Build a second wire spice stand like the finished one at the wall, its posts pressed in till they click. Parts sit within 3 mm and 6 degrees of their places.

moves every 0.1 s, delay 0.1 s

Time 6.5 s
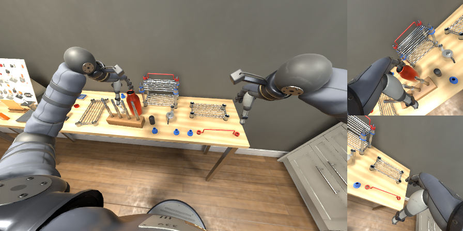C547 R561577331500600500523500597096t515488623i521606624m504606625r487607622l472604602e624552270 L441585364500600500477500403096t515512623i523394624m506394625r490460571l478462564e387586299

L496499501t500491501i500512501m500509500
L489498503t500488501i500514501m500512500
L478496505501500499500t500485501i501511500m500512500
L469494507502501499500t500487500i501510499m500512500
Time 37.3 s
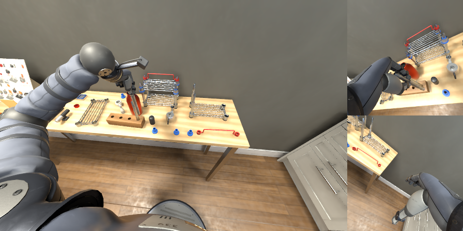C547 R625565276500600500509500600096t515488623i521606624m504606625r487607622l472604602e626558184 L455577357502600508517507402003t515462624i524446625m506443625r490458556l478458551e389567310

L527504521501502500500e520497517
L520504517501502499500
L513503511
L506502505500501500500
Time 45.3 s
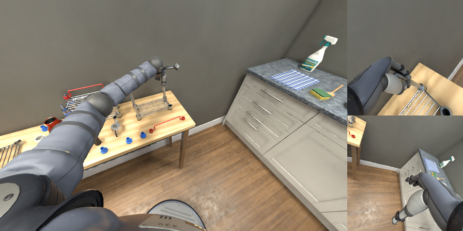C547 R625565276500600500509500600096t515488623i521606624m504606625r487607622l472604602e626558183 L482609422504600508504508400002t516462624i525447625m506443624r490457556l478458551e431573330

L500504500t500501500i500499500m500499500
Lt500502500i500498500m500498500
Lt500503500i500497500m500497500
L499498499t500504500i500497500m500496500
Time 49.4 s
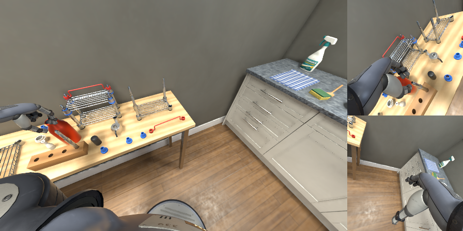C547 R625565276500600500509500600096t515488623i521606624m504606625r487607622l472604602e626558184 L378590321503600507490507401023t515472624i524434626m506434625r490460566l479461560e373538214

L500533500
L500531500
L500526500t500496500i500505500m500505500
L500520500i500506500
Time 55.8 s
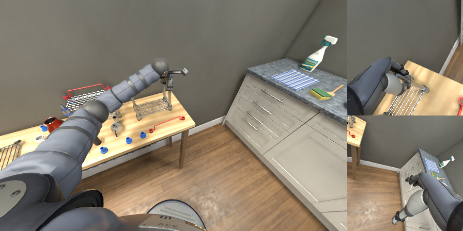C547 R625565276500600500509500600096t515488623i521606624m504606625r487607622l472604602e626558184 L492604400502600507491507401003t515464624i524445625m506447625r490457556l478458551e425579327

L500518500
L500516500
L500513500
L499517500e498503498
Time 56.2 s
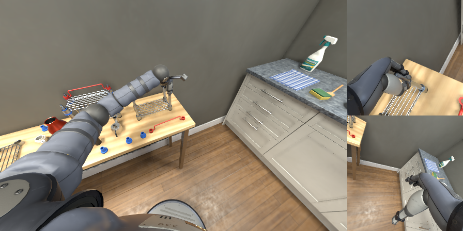C547 R625565276500600500509500600096t515488623i521606624m504606625r487607622l472604602e626558184 L492610401502600507490508401003t514464624i524445625m506447624r490457556l478458551e425582326

L499521501m500502500
L499522501t502487496i499507498m500505499
hold
hold
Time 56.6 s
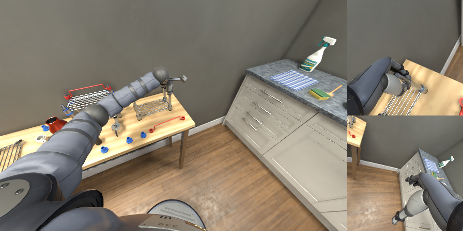C547 R625565276500600501509499600096t515488623i521606624m504606625r487607622l472604602e626558185 L492611402503600509491509401003t514465624i524446625m506448623r490457556l478458551e424582327

L499508500
L499498499
L500495501
L500494500
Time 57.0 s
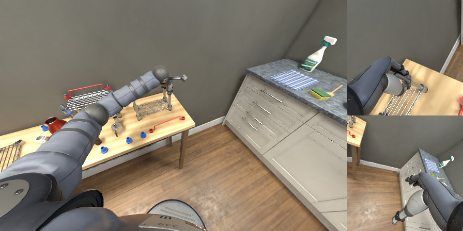C547 R625565276500600500509500600096t515488623i521606624m504606625r487607622l472604602e626558184 L492610401502600507491507401003t515465624i525446626m506448624r490457556l478458551e424582326

Lt501488496m500504498
L500495499t502487496
Lm499505497
hold
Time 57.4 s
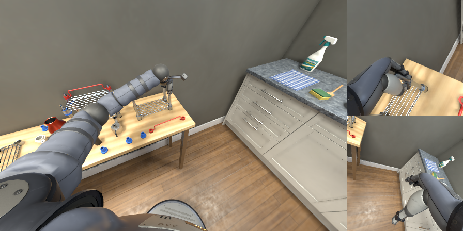C547 R625565276500600500509500600096t515488623i521606624m504606625r487607622l472604602e626558184 L492609401502600507491507401003t515465624i525446626m506448624r490457556l478458551e425581327

hold
hold
L500501499t501490497i498506498m500503499
L500504499t500497499i499502499m500501500
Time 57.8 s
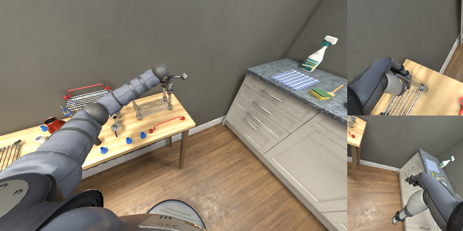C547 R625565276500600500509500600096t515488623i521606624m504606625r487607622l472604602e626558183 L492609401502600507491507401002t515464624i525445626m505449623r490457556l478458551e424581326

L500504499t500501500i500499500m500499500
Lt500502500i500498500m500497500
Lt500503500i500497500m500496500
L499499500t500500499i500501500m500499500
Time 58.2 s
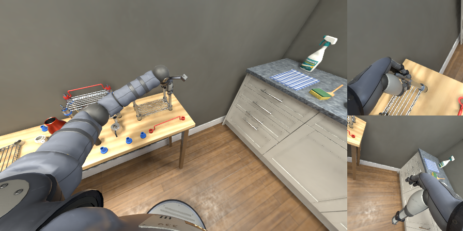C547 R625565276500600500509500600096t515488623i521606624m504606625r487607622l472604602e626558183 L492610400502600507491507401005t515466624i525443626m505448624r490457556l478458551e424582326

L500492500t500504500i500496499m500495500
L500483500t500511501i500487499m500486501r500501502l500501501
L500472499t500509501i499486499r500502506l500502505
L500466499i499492500m501491501r500501504l500501504
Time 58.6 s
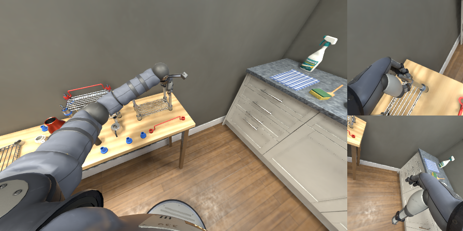C547 R625565276500600500509500600096t515488623i521606624m504606625r487607622l472604602e626558183 L492606401502600507491507401017t515471624i525438625m505441624r490457556l478459551e425580327

L497469496i499499500m501496501l500501503
L493476491499499501500r500502504l501502503
L484483481499497501500l501501503e483492497
L476489469499496500500i500501500
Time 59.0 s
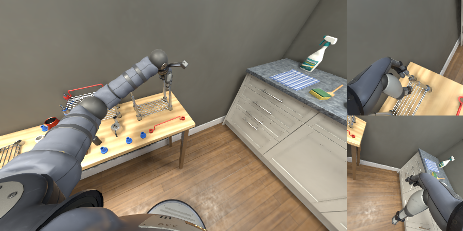C547 R625565276500600500509500600096t515488623i521606624m504606625r487607622l472604602e626558183 L491593399502600506491507401031t515476625i524430625m506431625r490459562l478461556e424575328

L467497459498493500500r500500502l500500502
L464507453497491500500
L465519452498489501500r500499501l500500501
L468528453498488501500
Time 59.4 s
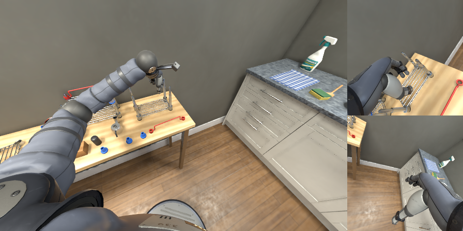C547 R625565276500600500509500600096t515488623i521606624m504606625r487607622l472604602e626558183 L478592382501600505501505400030t515476625i524431625m506431625r490461565l478462559e410576323

L471534455497489500500e468510475
L473537456497490500500
L474539457497491500500
L476539459498491501500
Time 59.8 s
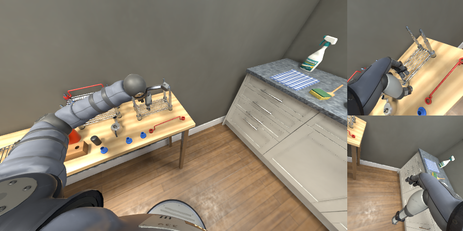C547 R625565276500600500509500600096t515488623i521606624m504606625r487607622l472604602e626558183 L465605362500600503517502402030t515476625i524431625m506431625r490460566l478461559e395581311

L481536466498493501500
L486532474499495500500
L491526484499497500500
L495519492499498500500
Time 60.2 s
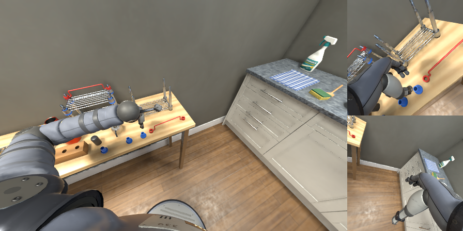C547 R625565276500600500509500600096t515488623i521606624m504606625r487607622l472604602e626558184 L457621347500600501528501404030t515476625i524431625m506431625r490460566l478461559e386585300

L498509497
hold
hold
L500505500
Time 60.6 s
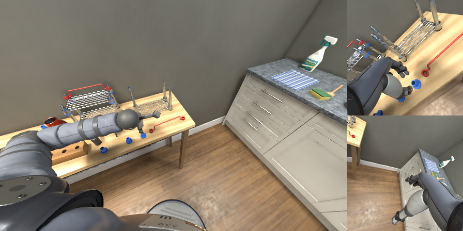C547 R625565276500600500509500600096t515488623i521606624m504606625r487607622l472604602e626558183 L455626345500600500530500405030t515476625i524431625m506431625r490460566l478461559e385586298

L499512501
L499518501
L499521500
L500519500
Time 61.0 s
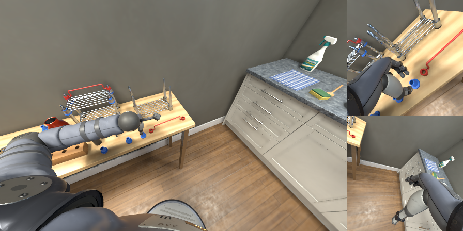C547 R625565276500600500509500600096t515488623i521606624m504606625r487607622l472604602e626558184 L455631345500600500530500404030t515476625i524431625m506431625r490460566l478461559e385587297

L500516500t500495500i500504500m500505500
L500513500t500494500i500505500e500501499
L500511499t500494500i500505500m500506500
Lt500495500i500505500m500506500
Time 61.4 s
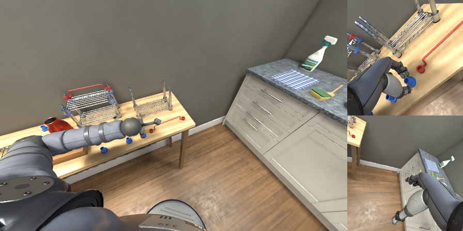C547 R625565276500600500509500600096t515488623i521606624m504606625r487607622l472604602e626558184 L455638345500600500530500404023t515472625i524434625m506434626r490460566l478461559e385589295

L500502500t500495500i500505500m500506500
Lt500495500i500505500m500506500
Lt500499499i500501500m500501499
Lt501493498i499502499m500503498
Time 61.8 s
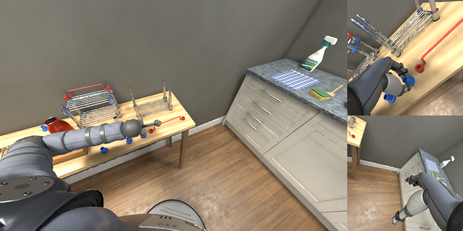C547 R625565276500600500509500600096t515488623i521606624m504606625r487607622l472604602e626558183 L455640345500600500530500404014t515469625i524439626m506440626r490460566l478461559e385589295

Lt501487496i499504498m500505497r500500497l501499498
Lt502484495i499507498m500507497
Li499507498r500500497l501499497
Lm499508497r500500497
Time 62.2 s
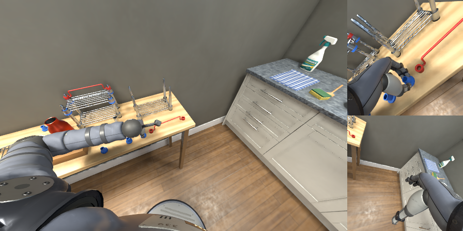C547 R625565276500600500509500600096t515488623i521606624m504606625r487607622l472604602e626558183 L455640345500600500530500404013t515467624i524439625m507440625r490460564l479461558e385589295

L500499500t501486496r500500497l500500498
L500495500r500500497l500500498
L500490500
L500485500r500499497l500499498
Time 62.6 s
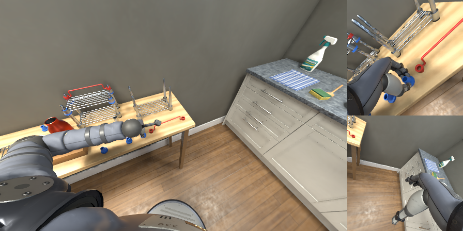C547 R625565276500600500509500600096t515488623i521606624m504606625r487607622l472604602e626558183 L455639345500600500530500404012t515467624i524439625m506440626r490460560l479460555e385589295

L500481500
L500482500l500499498
L500486500r499499498l500499498
L500493499
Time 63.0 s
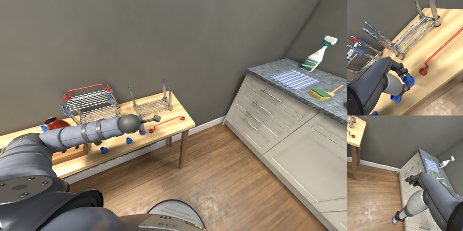C547 R625565276500600500509500600096t515488623i521606624m504606625r487607622l472604602e626558183 L455632345500600500530500404012t515467624i524439625m506440626r490459558l479459553e385587297

L500497500
Lr500498499
hold
L500499500
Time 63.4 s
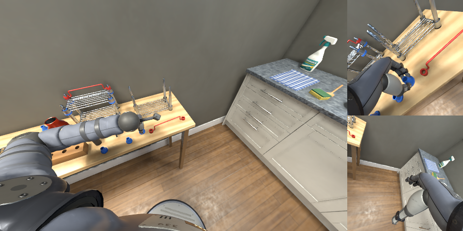C547 R625565276500600500509500600096t515488623i521606624m504606625r487607622l472604602e626558183 L455630345500600500530500404012t515467624i524439625m506440626r490457556l478458551e385586297

L501494502
L502486505
L504477510500501500500
L506470516500502500500
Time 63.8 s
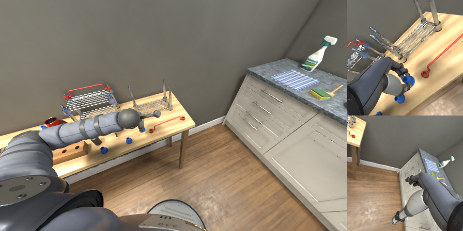C547 R625565276500600500509500600096t515488623i521606624m504606625r487607622l472604602e626558184 L456625346500600500529500404012t515467624i524439625m506440626r490457556l478458551e385586298

L510465525501502500500
L515462533501503500500e520491526
L520462539e527490531
L525464543500502499500
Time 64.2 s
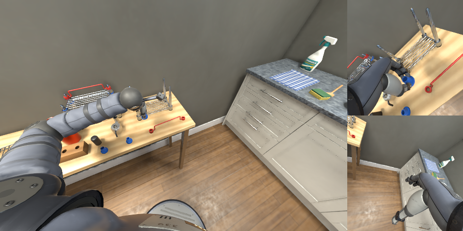C547 R625565276500600500509500600096t515488623i521606624m504606625r487607622l472604602e626558184 L461610359500600501526501403012t515467624i524439625m506440626r490457556l478458551e392583307

L529467544
L532469544501500500500
L533470543502498500500
L534472542t500486496m500507497
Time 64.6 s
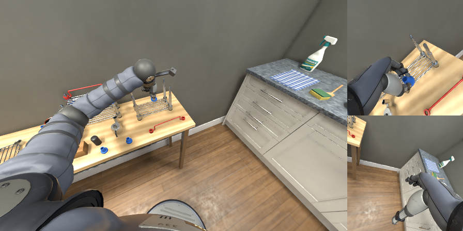C547 R625565276500600500509500600096t515488623i521606624m504606625r487607622l472604602e626558183 L474595378501600501525500403012t515467624i524439625m506440626r490457556l478458551e409579321

L533475539501498499500e543478521
L530479536501498499500
L525486530501498500500
L519493523
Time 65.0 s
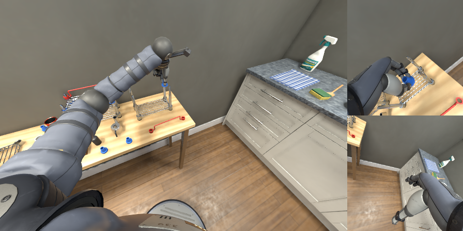C547 R625565276500600500509500600096t515488623i521606624m504606625r487607622l472604602e626558183 L487585394501600501528500404012t514467625i524440625m506440626r490457556l478458551e428569331

L512501515
L506507508501499500500
L502506504
hold
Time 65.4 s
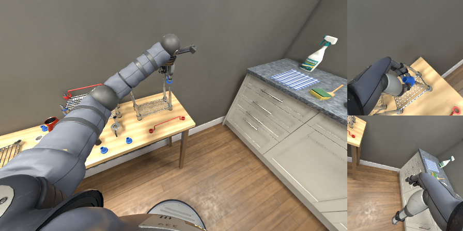C547 R625565276500600500509500600096t515488623i521606624m504606625r487607622l472604602e626558184 L492585400501600501529501404012t514467625i524440625m506440626r490457556l478458551e437567333

L500500500501500499500
L500500499
hold
L499501500
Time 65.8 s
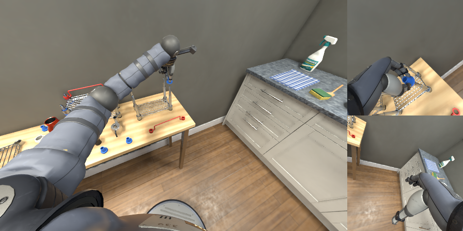C547 R625565276500600500509500600096t515488623i521606624m504606625r487607622l472604602e626558184 L493585400502600502529502404012t514467625i524440625m506440626r490457556l478458551e437567332

L500506501499500501500
L501511501
L501513500
L501512500
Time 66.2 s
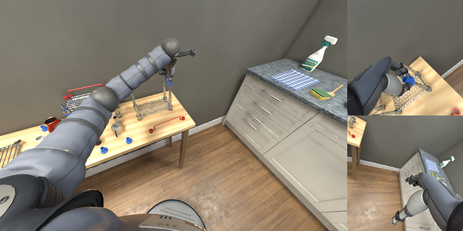C547 R625565276500600500509500600096t515488623i521606624m504606625r487607622l472604602e626558184 L493589401501600501529501404012t514467625i524440625m506440626r490457556l478458551e437568332

L500510500
L500511500
L500514500
L500518500
